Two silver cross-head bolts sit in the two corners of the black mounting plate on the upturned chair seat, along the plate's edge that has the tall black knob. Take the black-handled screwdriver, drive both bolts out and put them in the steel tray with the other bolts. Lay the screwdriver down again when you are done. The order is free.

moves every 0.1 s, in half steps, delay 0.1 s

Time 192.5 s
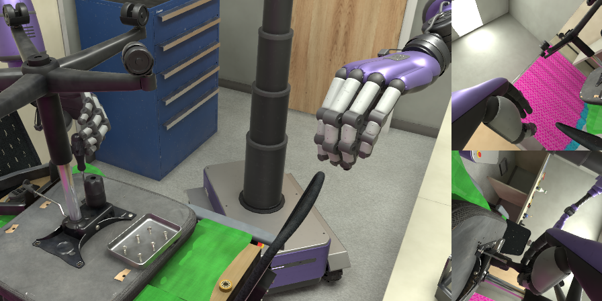C531 R400674539527521406596490526026t526555717i536606719m507609719r478604712l452607691e339545636 L553620451466583456573553544030t526446718i537390719m507390719r478389713l452385691e657552602

hold
hold
R500494504
R500484504500504500500
R506484503500516500500
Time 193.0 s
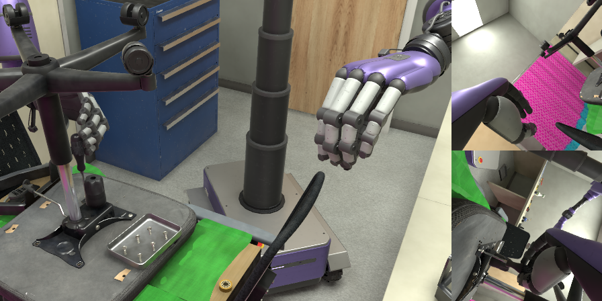C531 R399673539527522406596490525026t526555717i537606719m507609719r478604712l452607691e339542635 L553620451466583456573553544030t526446718i537390719m507390719r478389713l452385691e656552602

R513490504498530501500
R517496507498536501500
R514498509500538500500
R513498507499536498500
R513496504499536498500
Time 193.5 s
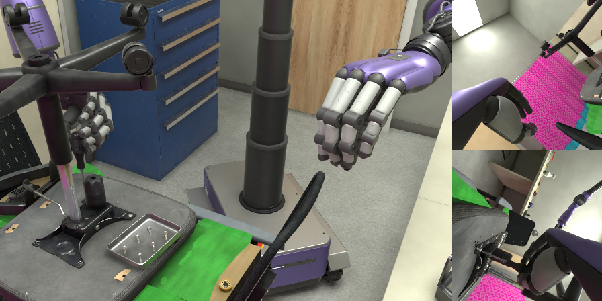C531 R400672538497522403599491495026t526555717i537606719m507609719r478604712l452607691e338542637 L553620451466583456573553544030t526446718i537390719m507390719r478389713l452385691e656552602

R513496504499536498500
R515496503499534498500
R513498504500534500500
R512496501499534498500
R513496500501534497500
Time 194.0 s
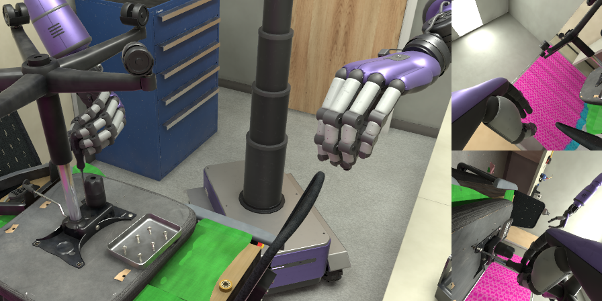C531 R401672539463522410592492461026t526555717i537606719m507609719r478604712l452607691e339554649 L553620451466583456573552544030t526446718i537390719m507390719r478389713l452385691e656552602

R514496497499534498500
R514496497499534498500
R512496496499534498500r500498500
R511496494499534498500
R512496494499534498500
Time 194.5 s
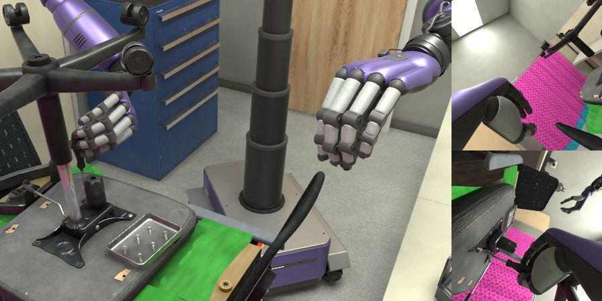C531 R402672538434522428572492431026t526555717i537606719m507609719r478604712l452607691e347577664 L553620451466583456573553544030t526446718i537390719m507390719r478389713l452385691e656552602

R512496494499534498500m501495498r501497499
R510496493498536496500
R510498493499536498500
R509498491499534498500
R509498491497534499500
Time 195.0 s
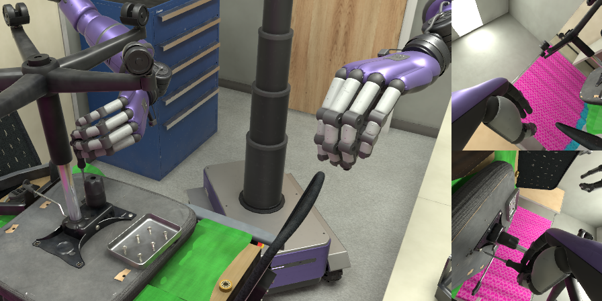C531 R403672538413522455544491411026t526555717i537606719m507609719r479604713l452607691e367604671 L553620451466583456573553544030t526446718i537390719m507390719r478389713l452385691e657552602

R507498492497532499500
R505502497500520500500
R502504499
R499504503
R499502503499498498500
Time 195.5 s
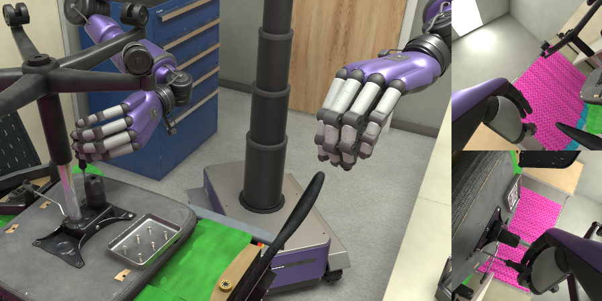C531 R403673537406522473525491404026t526555717i537606719m507609719r479604713l452607691e379616669 L553620451466583456573553544030t526446718i537390719m507390719r478389713l452385691e656552602

R499498503499498498500
hold
hold
R497500504
hold
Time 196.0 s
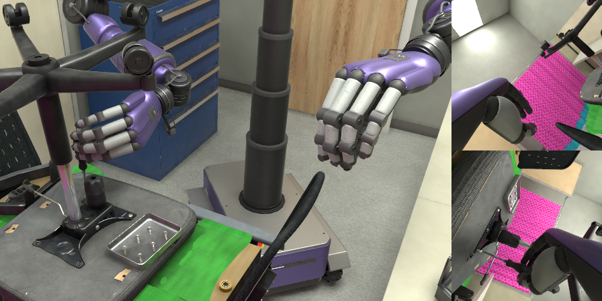C531 R403673537407522472526491404026t526555717i537606719m507609719r479604713l452607691e378615670 L553620451466583456573553544030t526446718i537390719m507390719r478389713l452385691e656552602

R496502502
R498504501
R499504503
hold
hold
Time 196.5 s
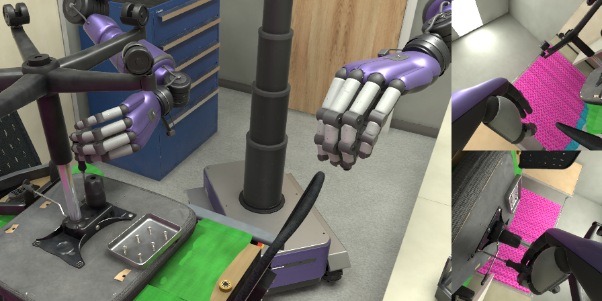C531 R403674537407522472526491404026t526555717i537606719m507609719r479604713l452607691e378615670 L553620451466583456573553544030t526446718i537390719m507390719r478389713l452385691e656552602

hold
R497502506500484500500e475478486
R495504512500470500500
R490504516499462498500
R488502515499460498500
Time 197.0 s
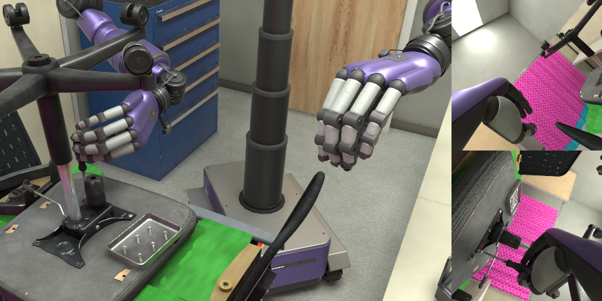C531 R403674537411522459540491409026t526555717i537606719m507609719r479604713l452607691e366604671 L553620451466583456573553544030t526446718i537390719m507390719r478389713l452385691e656552602

R489502513500462500500e428416474
R489504510501464502500
R488504511501464502500
R486502512500464500500
R485504510500464500500
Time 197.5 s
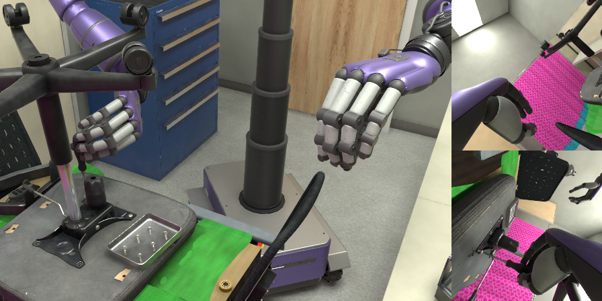C531 R403674538432522430570490429026t526555717i537606719m507609719r479604713l452607691e347577664 L553620451466583456573552544030t526446718i537390719m507390719r478389713l452385691e656552602

R486504507500464500500
R485504506501464502500
R483504506501466502500
R483504506501466502500
R482502505501466502500t505528492
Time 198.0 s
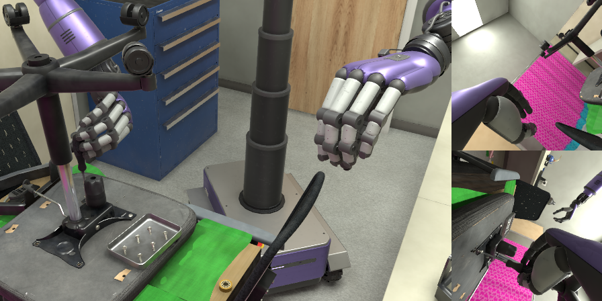C531 R402674539461522410590490459026t526555717i537606719m507609719r479604713l452607691e339555650 L553620451466583456573553544030t526446718i537390719m507390719r478389713l452385691e656552602

R481504503501466502500
R483504502501466502500
R485502501501466502500
R484502499500466500500
R484504499500466500500
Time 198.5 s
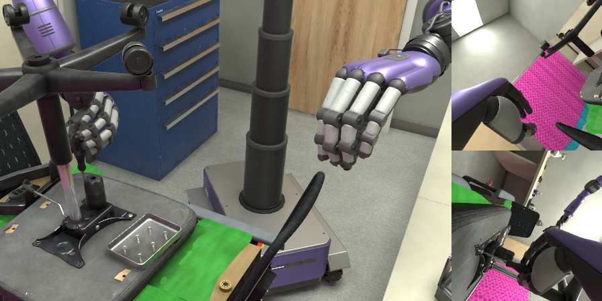C531 R401674539495522403599490493026t526555717i537606719m507609719r479604713l452607691e338544639 L553620451466583456573553544030t526446718i537390719m507390719r478389713l452385691e657552602

R486504498501466502500
R486502498501466502500
R487504496501468502500
R490504498501480502500
hold
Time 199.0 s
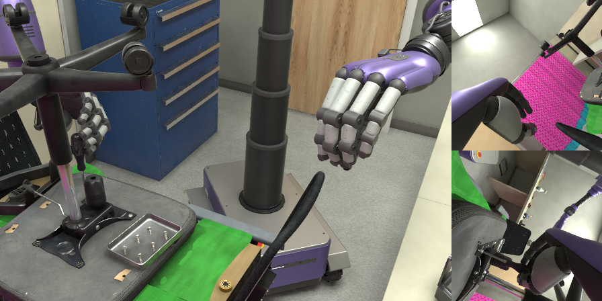C531 R399674538527522406596490526026t526555717i537606719m507609719r479604713l452607691e339544635 L553620451466583456573553544030t526446718i537390719m507390719r478389713l452385691e657552602

hold
hold
R499494503
R499484503500504500500
R506484503500516500500
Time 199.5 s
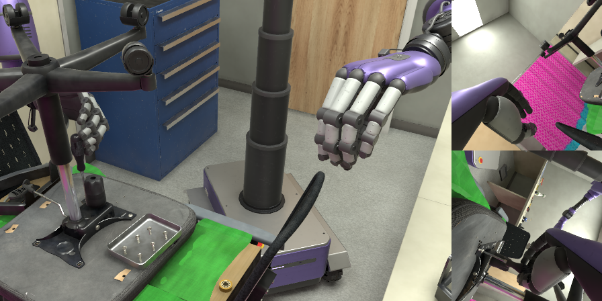C531 R399673538527523406596490525026t527555718i537606719m507608719r479603712l452607691e339542634 L553620451466583456573553544030t526446718i537390719m507390719r478389713l452385691e656552602

R513488504498530501500
R515494508498536501500
R514498509500538500500
R513500507499536498500
R513496504499534498500
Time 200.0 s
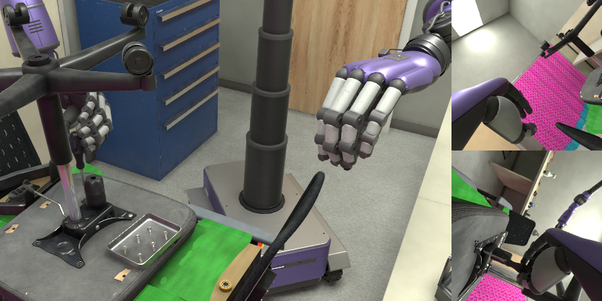C531 R400672538497523403600492495026t527555718i537606719m507608719r479603712l452607691e338541636 L553620451466583456573553544030t526446718i537390719m507390719r478389713l452385691e656552602

R513494504499534498500
R515496503499534498500
R515498503499536498500
R513498503499536498500
R513496500499534498500
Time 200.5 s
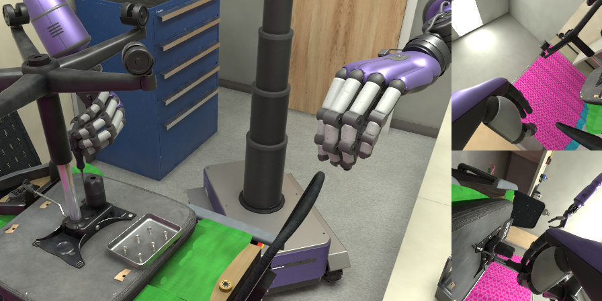C531 R401672539463522410591492461026t527555718i537606719m507608719r479603712l452607691e339554648 L553620451466583456573553544030t526446718i537390719m507390719r478389713l452385691e656552602

R514496497499534498500
R513496495499534498500
R512496496499534498500
R511494494499534498500
R511496494499534498500
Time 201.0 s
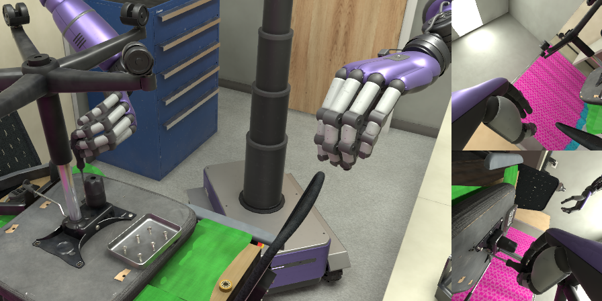C531 R402672538434522428572492431026t527555718i537606719m507608719r479603712l452607691e347577662 L553620451466583456573552544030t526446718i537390719m507390719r478389713l452385691e656552602

R512496494498534496500
R512498492498534496500
R509496491499534498500e579604500
R507498492500536500500e585602490
R509498491499536498500t502528491m500496498r500497499e593600484
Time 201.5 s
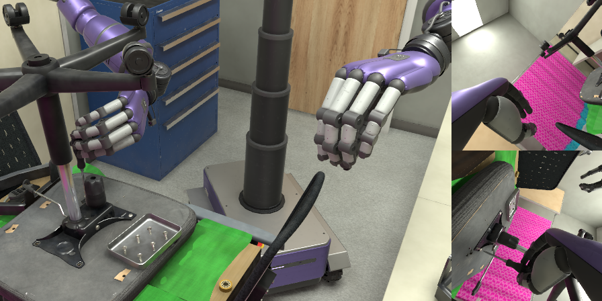C531 R402672538413522455544492411026t527555718i537606719m507608719r479603712l452607691e365603668 L553620451466583456573553544030t526446718i537390719m507390719r478389713l452385691e657552602

R509498491499532498500e592590477
R505500497499520498500e562558477
R503504501
hold
R497500504498496501500
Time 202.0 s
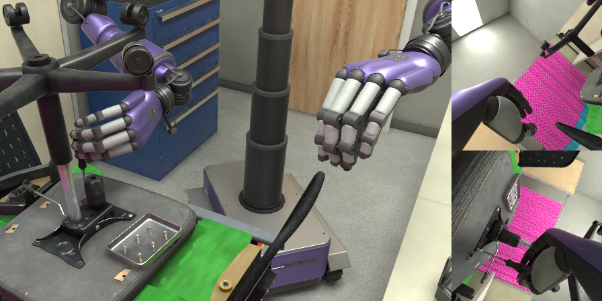C531 R403672537406523474525491404026t527555717i537606719m507608719r478603712l452607691e377614667 L553620451466583456573553544030t526446718i537390719m507390719r478389713l452385691e657552602

hold
hold
R501504502
R499508503
hold
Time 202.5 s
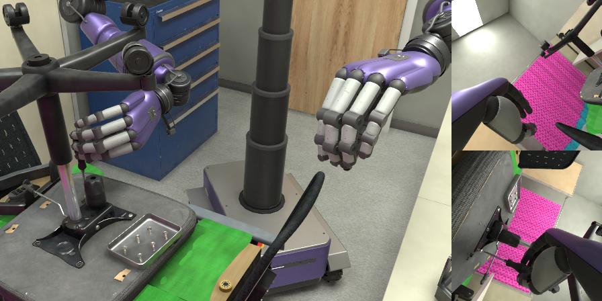C531 R403673537406522472526491404026t527555717i537606719m507608719r478603712l452607691e377614667 L553620451466583456573553544030t526446718i537390719m507390719r478389713l452385691e657552602

hold
hold
hold
R497502506500484500500
R495504512500468500500
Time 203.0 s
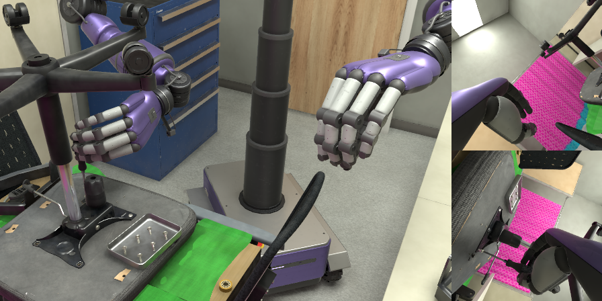C531 R403674537407522471527491404026t526555717i537606719m507609719r478603712l452607691e374612668 L553620451466583456573553544030t526446718i537390719m507390719r478389713l452385691e656552602

R490504516500462500500
R488504515500462500500
R489504513500462500500
R488504511500462500500e438414467
R486504512500462500500e447416458
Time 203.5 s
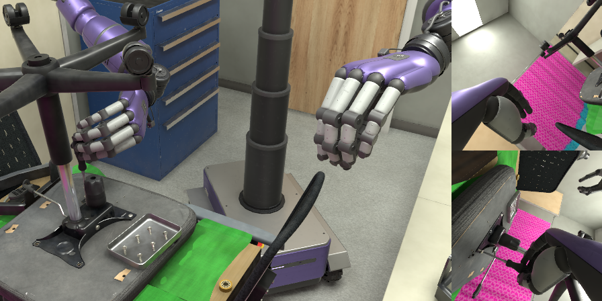C531 R403674538423522441559491420026t526555717i536606719m507609719r478604713l452607691e353587666 L553620451466583456573552544030t526446718i537390719m507390719r478389713l452385691e656552602

R485504510500464500500e455420456
R485504510500464500500
R484504508501466502500
R484504508503466501500
R483504506503466501500
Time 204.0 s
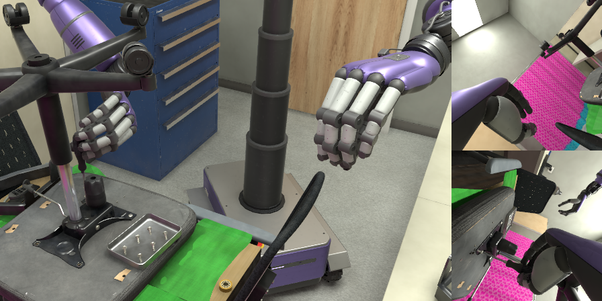C531 R402674539449522417584490446026t526555717i536606719m507609719r478604713l452607691e341562654 L553620451466583456573552544030t526446718i537390719m507390719r478389713l452385691e656552602

R483504506501464502500
R482504505500464500500
R481504503501466502500
R482504500501466502500
R485504501499466503500
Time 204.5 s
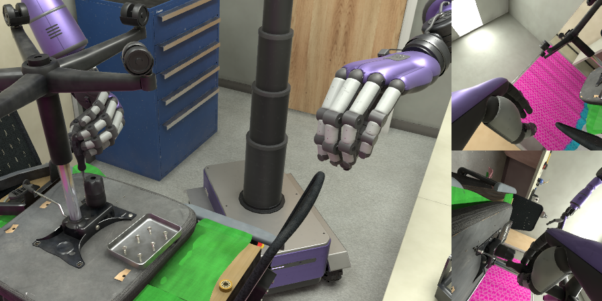C531 R401674539482522404597490479026t526555717i536606719m507609719r478604713l452607691e338546641 L553620451466583456573553544030t526446718i537390719m507390719r478389713l452385691e656552602

R484504499499466503500
R484504499501466502500
R485502497501466502500
R485502497501466502500
R487504496500468500500
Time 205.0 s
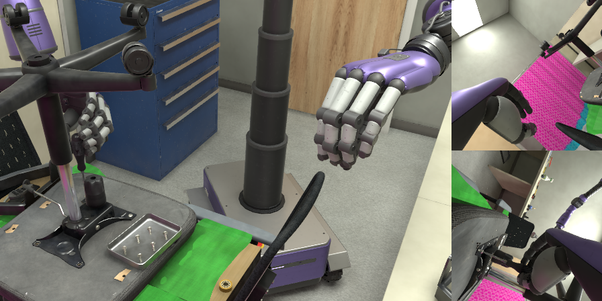C531 R400674539516522404599490514026t526555717i536606719m507609719r478604713l452607691e339543635 L553620451466583456573553544030t526446718i537390719m507390719r478389713l452385691e657552602

R490504498500480500500
hold
hold
hold
R499492503
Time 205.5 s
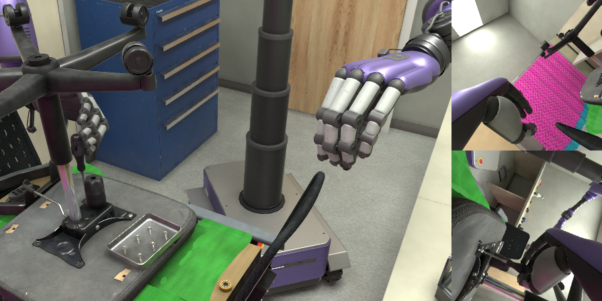C531 R400674538528522407596490527026t526555717i536606719m507609719r478604713l452607691e339544635 L553620451466583456573553544030t526446718i537390719m507390719r478389713l452385691e656552602

R499484503501504502500
R506484503498516501500
R513490504498530501500
R515496508500538500500
R513496507499538498500
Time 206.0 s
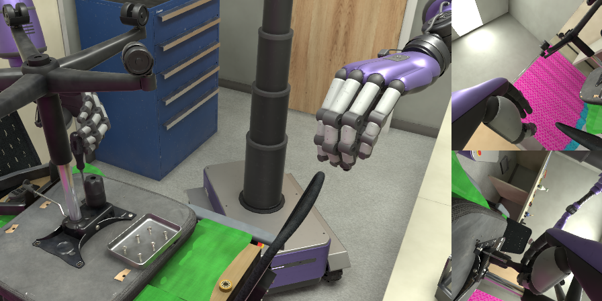C531 R400672538512523403599491510026t526555717i537606719m507609719r478603713l452607691e339539634 L553620451466583456573552544030t526446718i537390719m507390719r478389713l452385691e656552602

R513498507499536498500t503528491m500497499r500496498
R513496504499534498500
R513496504499534498500
R513496504499534498500
R513498503500536500500
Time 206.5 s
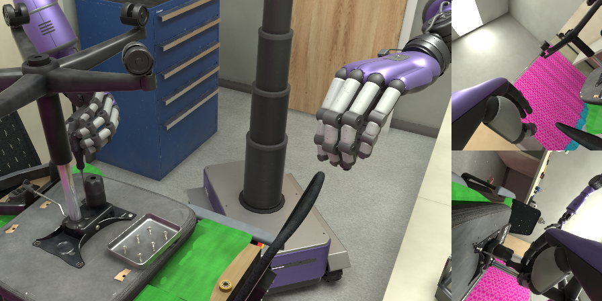C531 R401672538477523405596491475026t527555717i537606719m507609719r478603712l452607691e339546641 L553620451466583456573552544030t526446718i537390719m507390719r478389713l452385691e656552602

R512496501499536498500
R513496500499534498500
R513496500499534498500
R512496496499534498500
R512496496499534498500
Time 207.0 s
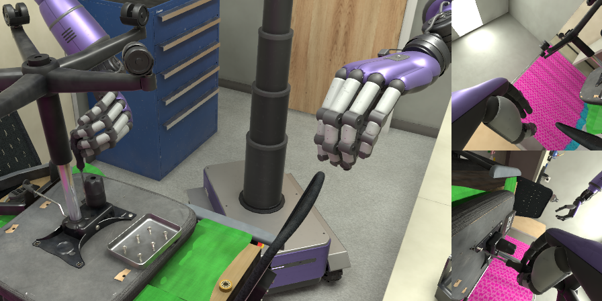C531 R401672538445522419581492442026t527555717i537606719m507609719r478603712l452607691e342565655 L553620451466583456573553544030t526446718i537390719m507390719r478389713l452385691e656552602

R512496494499534498500
R511496494497536499500
R511496494497534499500
R510496493499534498500
R507496492499534498500
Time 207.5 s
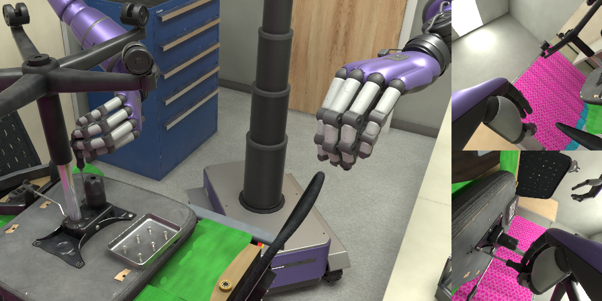C531 R402672538421521443557492418026t527555717i537606719m507609719r478603712l452607691e356592666 L553620451466583456573553544030t526446718i537390719m507390719r478389713l452385691e657552602

R507498492499536498500
R507498492499536498500e591600484
R507498492499532498500e588588475
R504502495499520498500e562558477
R503506501
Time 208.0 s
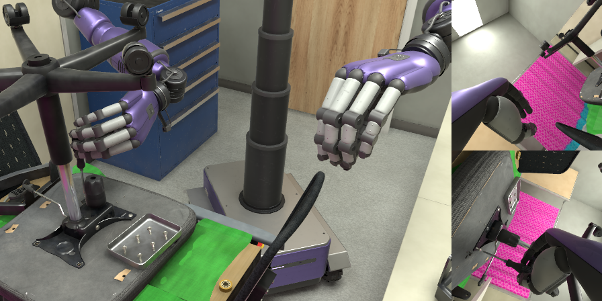C531 R403672537407522472527491404026t527555717i537606719m507609719r478603712l452607691e376613666 L553620451466583456573553544030t526446718i537390719m507390719r478389713l452385691e657552602

hold
hold
hold
hold
R500500504
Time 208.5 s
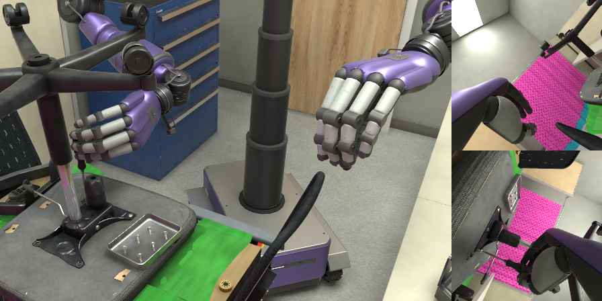C531 R403672537407523472526491404026t527555717i537606719m507609719r478603712l452607691e375613666 L553620451466583456573552544030t526446718i537390719m507390719r478389713l452385691e656552602

hold
R500502504
R499506503
hold
hold
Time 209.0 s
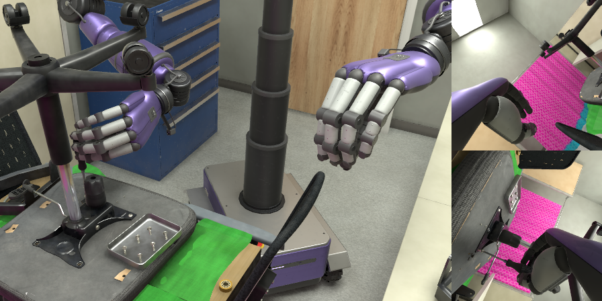C531 R403674537407523472526491404026t526555717i537606719m507609719r478603712l452607691e376613666 L553620451466583456573553544030t526446718i537390719m507390719r478389713l452385691e657552602

hold
hold
R497502506498484501500
R495504512498468501500
R490504516500460500500
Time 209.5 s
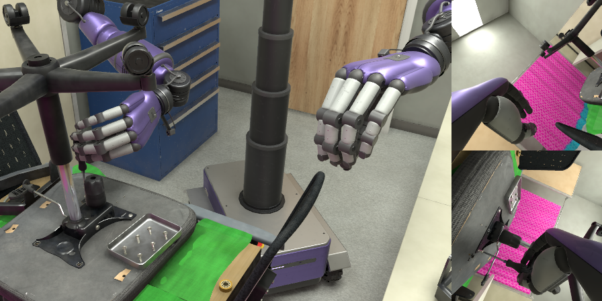C531 R403674537409522466533491406026t526555717i536606719m507609719r478603712l452607691e369607667 L553620451466583456573552544030t526446718i537390719m507390719r478389713l452385691e656552602

R489504514500462500500e427418481
R489504513500462500500
R488504511501462502500
R486504512501464502500
R486504512500464500500
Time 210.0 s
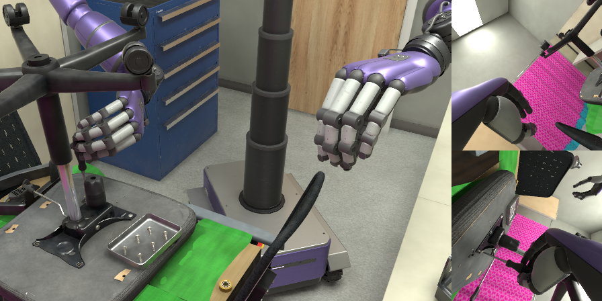C531 R403674538427522435565491425026t526555717i536606719m507609719r478603712l452607691e349580662 L553620451466583456573552544030t526446718i537390719m507390719r478389713l452385691e656552602

R485504510500464500500
R486504507501464502500t503528491r501497499
R486504507501464502500
R484504508501466502500
R483504506501466502500
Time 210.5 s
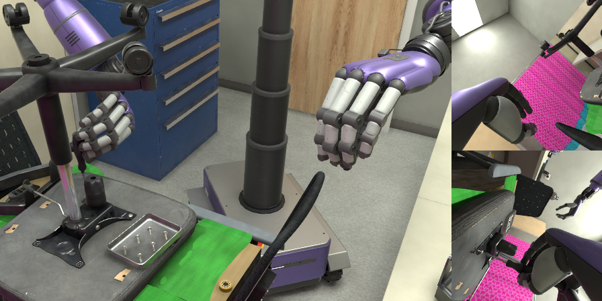C531 R402674539455522413587490452026t525555717i536606719m507609719r478604712l452607691e340557650 L553620451466583456573552544030t526446718i537390719m507390719r478389713l452385691e656552602

R482504505501466502500
R483504502501466502500
R483504502501466502500
R483504502501464502500
R483504502499464503500
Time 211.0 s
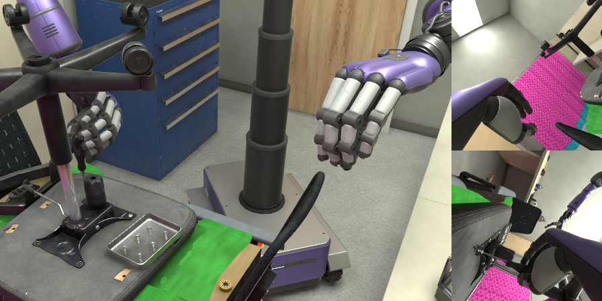C531 R401674539488522403598490485026t526555717i536606719m507609719r478604712l452607691e339544639 L553620451466583456573553544030t526446718i537390719m507390719r478389713l452385691e656552602

R484504499499466503500
R486504498501466502500
R485504497501466502500
R486504498501468502500
R490504498501482502500
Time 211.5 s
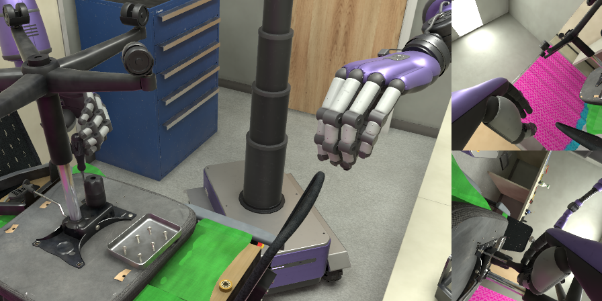C531 R400674539522522405597490521026t526555717i536606719m507609719r478604712l452607691e339543635 L553620451466583456573553544030t526446718i537390719m507390719r478389713l452385691e657552602

R496504500499496503500
hold
R500504504
R499502503
R499494503
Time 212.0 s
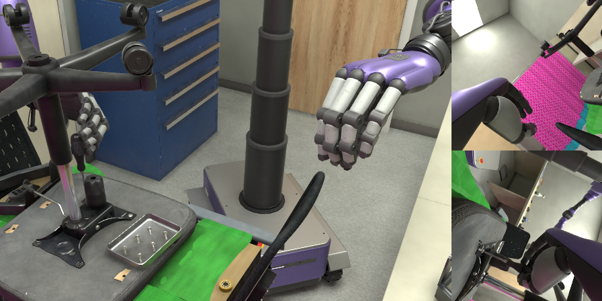C531 R399674538527522406596491526026t526555717i536606719m507609719r478604712l452607691e339543634 L553620451466583456573553544030t526446718i537390719m507390719r478389713l452385691e656552602

R500484504500502500500
R505484504500516500500
R511490503498530501500
R514498509498536501500
R514498509498536501500
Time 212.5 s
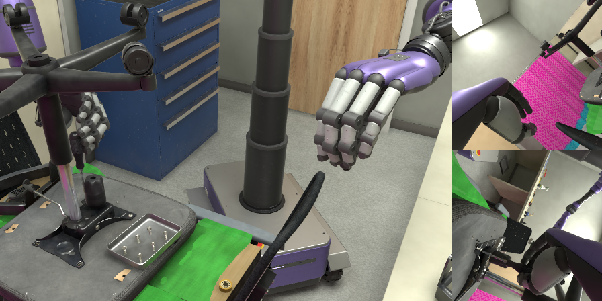C531 R400672538512523403599491510026t526555717i537606719m507609719r478604712l452607691e339539633 L553620451466583456573552544030t526446718i537390719m507390719r478389713l452385691e656552602

R514496509500536500500
R514496506499536498500
R514498506499536498500
R515498503499534498500
R515498503499534498500
